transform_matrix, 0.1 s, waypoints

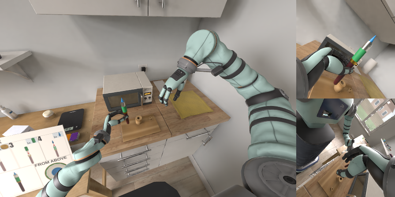R 349 -196 426, 0 0 -100, -21 98 0, 33, tips 13 16 104, 20 62 105, 5 62 105. L 434 -22 304, 26 -96 -6, -96 -25 -6, 10, tips 13 -26 106, 18 -49 103, 4 -48 101. Base. Camera 115 -29 673, 71 -24 -66, -30 -95 2
right matrix: -0.977 -0.215 0.000 0.349 -0.215 0.977 -0.001 -0.196 0.000 -0.001 -1.000 0.426; gripper: 0.033; thumb: 0.013 0.016 0.104; index: 0.020 0.062 0.105; middle: 0.005 0.062 0.105
left matrix: -0.047 -0.965 0.258 0.434 -0.074 -0.255 -0.964 -0.022 0.996 -0.065 -0.060 0.304; gripper: 0.010; thumb: 0.013 -0.026 0.106; index: 0.018 -0.049 0.103; middle: 0.004 -0.048 0.101
base: 0.000 0.000 0.000

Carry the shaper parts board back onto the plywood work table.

right matrix: -0.977 -0.215 0.001 0.348 -0.215 0.977 -0.001 -0.196 0.000 -0.001 -1.000 0.427; gripper: 0.032; index: 0.020 0.061 0.105
left matrix: -0.047 -0.965 0.258 0.435 -0.070 -0.255 -0.964 -0.022 0.996 -0.063 -0.056 0.303; gripper: 0.000; thumb: 0.014 -0.046 0.099; index: 0.018 -0.041 0.101; middle: 0.004 -0.041 0.098
base: 0.031 -0.046 0.000
